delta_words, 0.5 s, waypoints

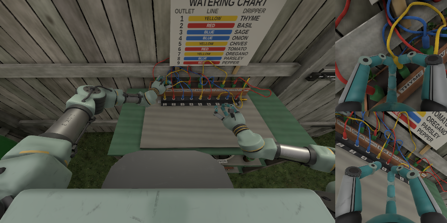R 298 470 384, -10 22 97, 99 0 10, 17, tips 0 -34 147, 8 4 147, -6 4 146. L -18 497 653, 39 14 91, 92 -4 -39, 7, tips 0 25 130, 6 2 132, -4 1 132. Base. Head 0 53. Camera 632, 0 80 60, 100 0 0

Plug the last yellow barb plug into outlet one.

R right 0 close 1t500499500i499500500m501500500 L left 1 up 2 tipnear 1 tipleft 1 open 14t500486492i475510473m524510474 B500500500 E500500
